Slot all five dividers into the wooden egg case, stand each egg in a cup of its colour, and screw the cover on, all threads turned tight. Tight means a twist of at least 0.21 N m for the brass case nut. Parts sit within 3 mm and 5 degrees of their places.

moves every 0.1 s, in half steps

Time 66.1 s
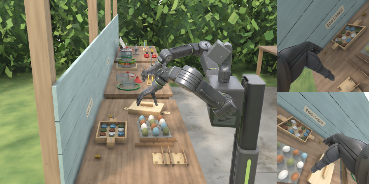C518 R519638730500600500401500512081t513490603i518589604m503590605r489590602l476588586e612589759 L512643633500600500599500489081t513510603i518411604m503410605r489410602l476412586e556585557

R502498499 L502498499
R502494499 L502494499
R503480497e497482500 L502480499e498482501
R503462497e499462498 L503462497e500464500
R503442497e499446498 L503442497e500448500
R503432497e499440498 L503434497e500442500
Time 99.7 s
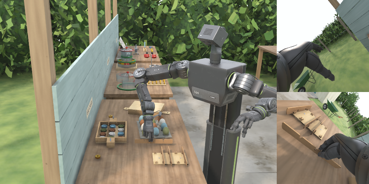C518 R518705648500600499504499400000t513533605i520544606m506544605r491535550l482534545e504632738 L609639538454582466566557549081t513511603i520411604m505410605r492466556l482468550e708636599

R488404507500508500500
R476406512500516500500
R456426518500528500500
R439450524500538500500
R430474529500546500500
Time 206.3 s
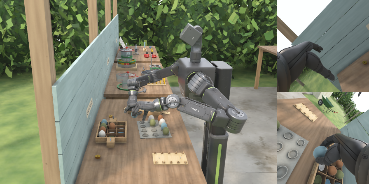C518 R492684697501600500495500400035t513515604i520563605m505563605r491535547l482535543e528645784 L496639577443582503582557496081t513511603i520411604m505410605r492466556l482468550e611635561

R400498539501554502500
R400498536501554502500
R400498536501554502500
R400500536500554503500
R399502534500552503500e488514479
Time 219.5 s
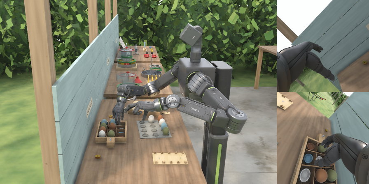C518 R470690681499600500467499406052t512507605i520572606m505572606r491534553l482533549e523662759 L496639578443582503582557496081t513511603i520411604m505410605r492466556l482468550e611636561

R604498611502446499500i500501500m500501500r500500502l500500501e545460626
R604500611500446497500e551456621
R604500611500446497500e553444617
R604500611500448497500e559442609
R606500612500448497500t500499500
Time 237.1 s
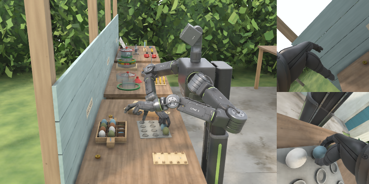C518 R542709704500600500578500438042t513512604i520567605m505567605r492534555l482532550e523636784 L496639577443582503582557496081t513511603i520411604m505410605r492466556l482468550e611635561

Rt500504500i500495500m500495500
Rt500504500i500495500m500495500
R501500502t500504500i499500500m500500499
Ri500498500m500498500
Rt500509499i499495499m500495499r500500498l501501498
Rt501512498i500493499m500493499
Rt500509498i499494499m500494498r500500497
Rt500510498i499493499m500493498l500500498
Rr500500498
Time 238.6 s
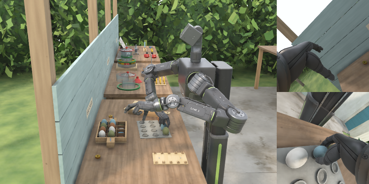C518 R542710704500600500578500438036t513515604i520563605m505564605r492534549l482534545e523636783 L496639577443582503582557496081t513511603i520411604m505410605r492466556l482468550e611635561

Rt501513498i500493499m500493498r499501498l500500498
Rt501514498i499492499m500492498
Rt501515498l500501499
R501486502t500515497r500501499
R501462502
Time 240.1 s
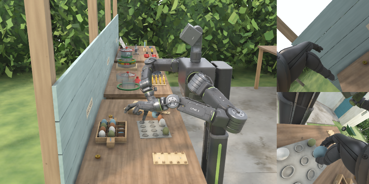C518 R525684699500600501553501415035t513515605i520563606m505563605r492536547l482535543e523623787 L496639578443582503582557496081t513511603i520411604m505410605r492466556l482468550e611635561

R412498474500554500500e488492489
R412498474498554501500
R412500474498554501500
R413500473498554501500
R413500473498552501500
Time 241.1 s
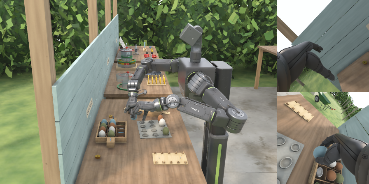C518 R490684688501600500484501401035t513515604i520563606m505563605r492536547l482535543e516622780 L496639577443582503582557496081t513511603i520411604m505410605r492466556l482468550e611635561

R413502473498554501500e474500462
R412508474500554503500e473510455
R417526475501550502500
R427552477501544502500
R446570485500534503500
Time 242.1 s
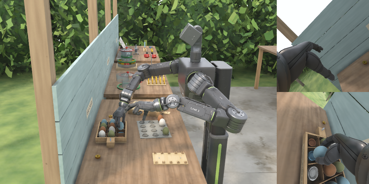C518 R470699682500600500447501415035t513515604i520563606m505563605r492536547l482535543e510631767 L496639577443582503582557496081t513511603i520411604m505410605r492466556l482468550e611635561

hold
hold
hold
R504510502
R503522500
R504532499
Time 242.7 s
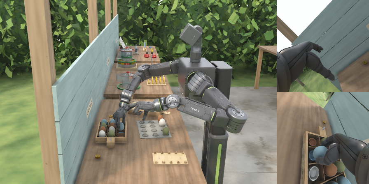C518 R470700682500600501447501415036t513515604i520563605m506563605r492536547l482535543e510632767 L496639577443582503582557496081t513511603i520411604m505410605r492466556l482468550e611635561

R503532500498500501500
R504530502
R503526500
R504518502
hold
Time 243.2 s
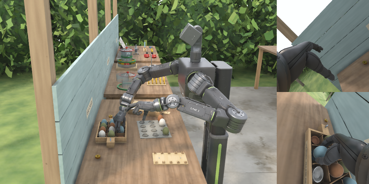C518 R471706682500600500447500415036t513515604i520563605m506563605r492536547l482535543e511636766 L496639577443582503582557496081t513511603i520411604m505410605r492466556l482468550e611635561

R501504502
hold
hold
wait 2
R501498502t501506499i500497499m500497499
Rt499500500i500499500m500499500
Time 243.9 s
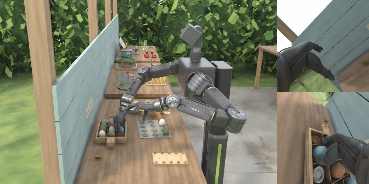C518 R471707682500600500447500415036t513514604i520563605m506563605r492536547l482535543e511636766 L496639577443582503582557496081t513511603i520411604m505410605r492466556l482468550e611635561

R501496502t500499500i500501500m500501500
R503490503t500499500i500502500m500502500
R503470503t500498500i500503500m500503500e494476505
R505448503500498500500t500497500i500503500m500503500e493464511
R518426503499492498500t500494500i500507500m500507500r500500502l500498502
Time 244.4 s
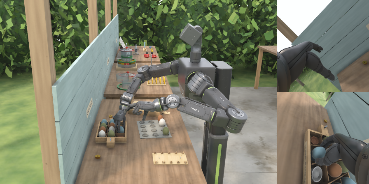C518 R471703682500600500447500415042t512511604i520566605m506566606r492536547l482535543e510634766 L496639577443582503582557496081t513511603i520411604m505410605r492466556l482468550e611635561

R534416503499482498500t500499500i500503500m500502500r500499503l500499502
R553426505500470500500t500497500i500504500m500504500r500498506l501498505
R572446508500460500500l500499503
R583470509502454499500r500500503
R590486509500450497500r500500502l500500501
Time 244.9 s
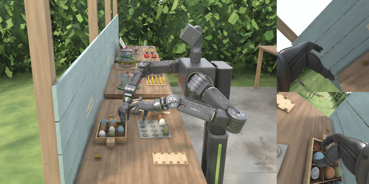C518 R480691682500600500464500407051t512507605i520571605m506572606r492534553l482533547e511626772 L496639577443582503582557496081t513511603i520411604m505410605r492466556l482468550e611635561

R590496509499450498500t500499500r500500502l501500501
R592498507499448498500
R592500507500448500500r500500502l500500501e507492515
R592500507500448500500i500501500r500500501l500500501e505494509
R593500509500448500500l500500502e504492507
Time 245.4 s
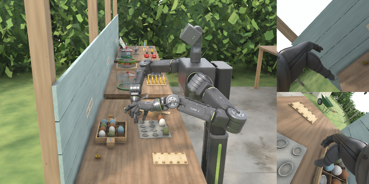C518 R498690683499600500498500400052t512507605i520571605m506572606r492534555l482533549e513624776 L496639577443582503582557496081t513511603i520411604m505410605r492466556l482468550e611635561

R590500509500448497500
R591500510500448497500
R592500507500450497500m500501500
R592500507500450500500
R592500507500450500500
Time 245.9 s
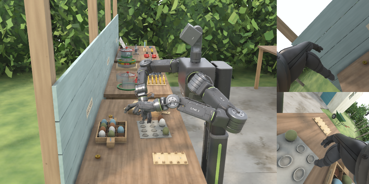C518 R515690685500600500531500405053t512507605i520572605m506572606r492534555l482533550e514624776 L496639577443582503582557496081t513511603i520411604m505410605r492466556l482468550e611635561

R590500509500448500500
R590498509499448498500t500499500i499501500
R590500509499450498500e488502479
R590504509499450498500i500501500e486506470
R587518508502450499500
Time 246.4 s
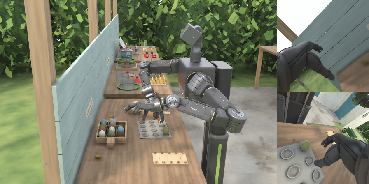C518 R532690686500600500562500421054t512506605i520573605m506573606r492534555l482533550e512625773 L496639577443582503582557496081t513511603i520411604m505410605r492466556l482468550e611635561

R583534509502454499500
R563548508500466500500
R541554505500478500500
R521542503
hold
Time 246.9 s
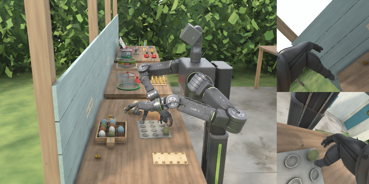C518 R544699687500600500578500437054t512506605i520573605m506573606r492534555l482533550e510631768 L496639577443582503582557496081t513511603i520411604m505410605r492466556l482468550e611635561

R504510502500498500500
hold
hold
hold
R501520502i500499500
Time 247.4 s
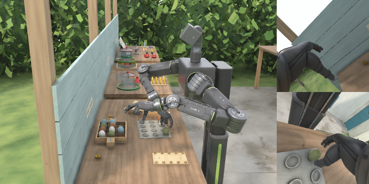C518 R544700687500600500578500438054t512506605i520573605m506573606r492534555l482533550e510632767 L496639577443582503582557496081t513511603i520411604m505410605r492466556l482468550e611635561

R500540503t500502500i500498500m499497500
R500552503t500505500i500496500m499495500
R500552503498500501500i500495500m500495500
R503538503t500504500i500495500m500495500
Rt500504500i500495500m500495500
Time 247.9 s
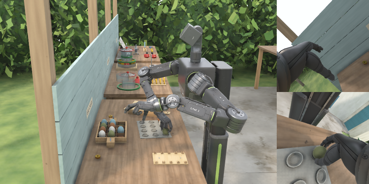C518 R544708687500600500578500438045t512510605i520568605m505567606r492534555l482533550e512637767 L496639577443582503582557496081t513511603i520411604m505410605r492466556l482468550e611635561

Rt500504500i500495500m500494500
Rt500504500i500495500m500494500
Rt500504500i500494500m500500499
Rt500502500i500498500m500498499
Rt501508499i499497499m500495499r500500499l500500499
Rt501513498i499494499m500492499r500500497l501500498
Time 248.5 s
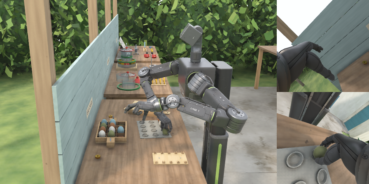C518 R544709687500600500578500438038t512513605i520563606m505564605r492534555l482533550e512638767 L496639577443582503582557496081t513511603i520411604m505410605r492466556l482468550e611635561

Rt501510498i499495499m500494499
R501500502l501500498
R501496502r500500498l501500498
R501474502r500500498
R501448502r500500498l500500498
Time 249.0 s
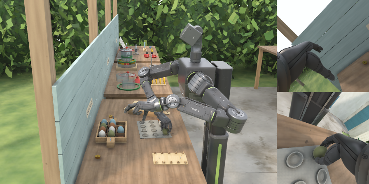C518 R544709687500600500578500438036t513514604i520563605m505563606r492534552l483533547e512637767 L496639577443582503582557496081t513511603i520411604m505410605r492466556l482468550e611635561

R501422502e489452509
R500406503500502500500r500500498l500500498
R488398507500508500500t500511498i499494499m500494498r500500498
R473398512500516500500t500513498m500493498r500500498l500501498
R450418518500530500500t501514498i499493499m500492498r500501498
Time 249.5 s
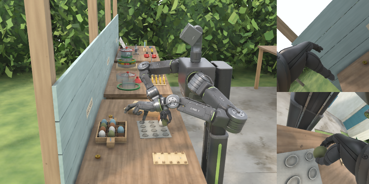C518 R542691687500600500576500435036t513514604i520563605m505563605r492534549l482533544e511627771 L496639577443582503582557496081t513511603i520411604m505410605r492466556l482468550e611635561

R429444524500540500500
R416470530502548499500l500501499
R409486531500550500500m500493498r499501499e536476556
R409494531500552500500
R409498531500554500500
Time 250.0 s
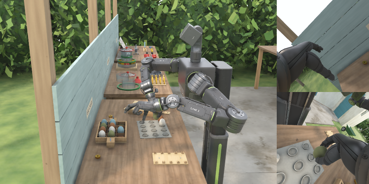C518 R526684692500600500553500415035t513514604i520562605m505562605r491535547l482535543e517621782 L496639578443582503582557496081t513511603i520411604m505410605r492466556l482468550e611635561

R409498531500554500500
R407500532500554500500
R407498532498552501500
R407500532500552500500
R406498531501552502500e515490519
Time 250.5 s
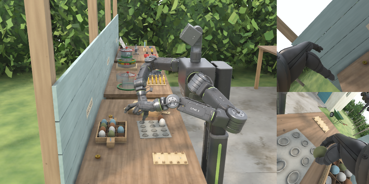C518 R508684698501600500520500402035t513514604i520562605m505562605r491535547l482535543e523620788 L496639578443582503582557496081t513511603i520411604m505410605r492466556l482468550e611635561

R408500529501554502500e509486511
R408498529500554503500
R409498531500554503500
R407498532498552501500t500514497i500493499r500501500
R407500532500552500500
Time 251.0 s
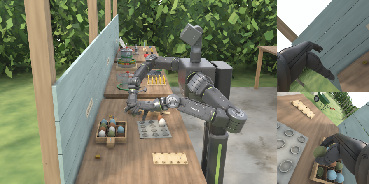C518 R489684704500600500483500401035t513514604i520562605m505562605r491535547l482535543e524618790 L496639578443582503582557496081t513511603i520411604m505410605r492466556l482468550e611635561

R406504531500552500500
R410512530501552502500
R419536525501546502500
R433560522501540502500e482524478
R456574516501526502500e481526477
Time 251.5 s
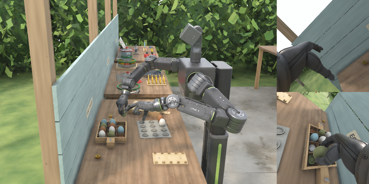C518 R472689710501600500452500412035t512514604i520562605m505562605r491536547l482535543e522620788 L496639578443582503582557496081t513511603i520411604m505410605r492466556l482468550e611635561

R476572509
R493552504500506503500
hold
hold
hold
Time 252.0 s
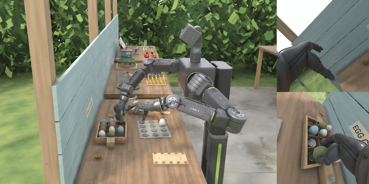C518 R469699711500600500447500415035t512514604i520562605m505562605r491536547l482535543e521624785 L496639578443582503582557496081t513511603i520411604m505410605r492466556l482468550e611635561

hold
hold
R501510502
R501522502
R501532502
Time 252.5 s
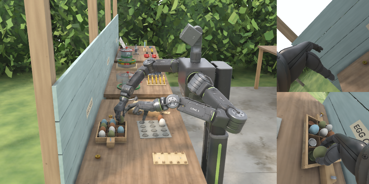C518 R469701711500600500447500415035t512514604i520562605m505562605r491536547l482535543e520625785 L496639578443582503582557496081t513511603i520411604m505410605r492466556l482468550e611635561

R503532500
R503530500
R503528500
hold
hold
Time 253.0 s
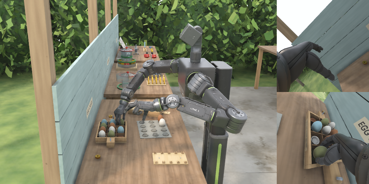C518 R469706710500600500447500415035t512514604i520562605m505562605r491536547l482535543e520628783 L496639578443582503582557496081t513511603i520411604m505410605r492466556l482468550e611635561

R503504503t502514497
hold
hold
hold
R501498502t501511499i499495499m500495499
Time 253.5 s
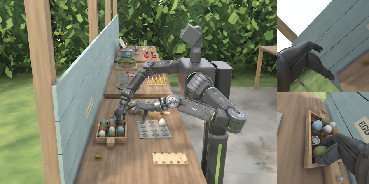C518 R469707711500600500447500415035t513515604i521562606m505562605r491536547l482535543e520628783 L496639577443582503582557496081t513511603i520411604m505410605r492466556l482468550e611635561

R501496502t500504500i500498500m500498500
Rt500499500i500501500m500501500
R503490500t500499500i500501500m500501500
R503470500t500498500i500502500m500502500
R506448501500498500500t500498500i500503500m500502500
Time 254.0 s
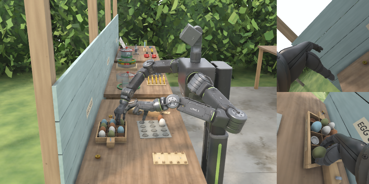C518 R469704711500600500447500415040t513512604i521564606m505565606r491536547l482535543e520627784 L496639578443582503582557496081t513511603i520411604m505410605r492466556l482468550e611635561

R518426503500492500500t500495500i500507500m500506500r500499501l500500501
R534416506500482500500t500499500i500503500m500503500r500499504l501498502
R554428510500470500500t500496500i499505500m500506500r500499503l500498504e527464532
R571448511500458500500r500499506l500499503e530472533
R581470511499452498500e531482531
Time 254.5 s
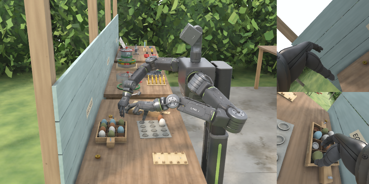C518 R477691712499600500461500408051t513507604i520571606m505572606r491534552l482533547e524621789 L496639578443582503582557496081t513511603i520411604m505410605r492466556l482468550e611635561

R585486512499450498500r500499504l501500501
R588494513499450498500r500500502l501500501
R588498513499448498500l500500501
R588500513500448497500l500500501
R588500513500448500500l500500501
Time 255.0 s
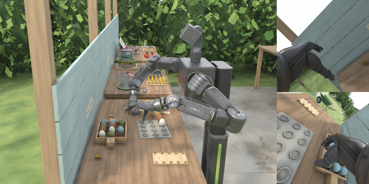C518 R494690714500600500494500400052t513507604i520572606m505572606r492534555l482533548e531620795 L496639578443582503582557496081t513511603i520411604m505410605r492466556l482468550e611635561

R588500513500448500500l500500501
R588500513500448500500l500500501
R588500513500448497500l500500501e517500512
R588500513500450497500t500499500i500501499e516500510
R588500513500450497500l501500501e512496508
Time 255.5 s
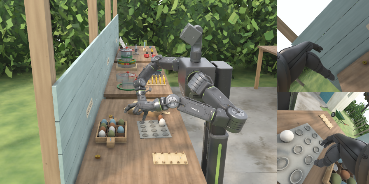C518 R510690716500600500528500404053t513506604i520572605m505572606r492534555l482533549e535621798 L496639578443582503582557496081t513511603i520411604m505410605r492466556l482468550e611635561

R588502513499450498500i500501500
R588500513500448500500
R588500513500448500500
R587500514502448499500
R587504514500450497500
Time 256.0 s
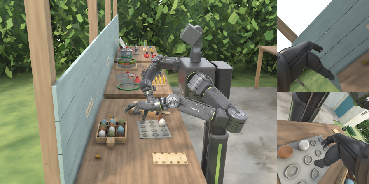C518 R527690719499600500559501419054t513506604i520573605m505572606r492534555l482533550e538621800 L496639578443582503582557496081t513511603i520411604m505410605r492466556l482468550e611635561

R585518512500450497500
R580536512500454500500
R560550510500464500500
R540554508500478500500
R522542505e488514489
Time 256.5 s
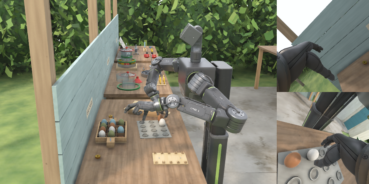C518 R539698721500600500577500436054t513506604i520573605m505572606r492534555l482533550e537625799 L496639578443582503582557496081t513511603i520411604m505410605r492466556l482468550e611635561

hold
R506510501500498500500
hold
hold
hold
R500518503
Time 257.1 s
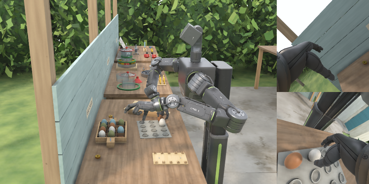C518 R540700720500600500578500438054t513506604i520573605m505572606r492534555l482533550e536626798 L496639578443582503582557496081t513511603i520411604m505410605r492466556l482468550e611635561

R500538503t500503500i500498500m500497500
R500552503t500506500i500496500m500495500
R500552500i500496500m500495499
R501538502t500505500i500495500m500494499
Rt500504500i500495500m500495500
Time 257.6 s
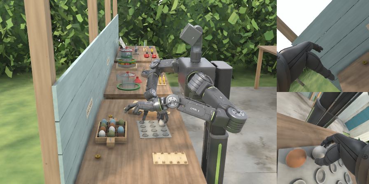C518 R540708721500600500578500438043t513512604i520568605m505567605r492534555l482533550e534629796 L496639578443582503582557496081t513511603i520411604m505410605r492466556l482468550e611635561

Rt500504500i500495500m500495500
Rt500504500i500495500m500501500
Rt500504500i500495500m500501500
Rt500503500i500498500m500497500
Rt500508499i500496499m500494499r500500498l500500499
Rt501510499i499494499m500494499l500500498
Rt501511498i499493499m500493499r500500497
Rl501500498
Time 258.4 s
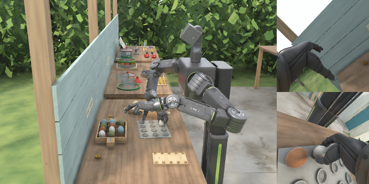C518 R540709721500600500578500438035t513516605i520564605m505564606r492534553l482533548e534630796 L496639577443582503582557496081t513511603i520411604m505410605r492466556l482468550e611635561

R501496502r500500498l501500498
R501474502m500494498r500500498
R501448502
R503420500t501512498r500500498l500500498
R500404500r500500498
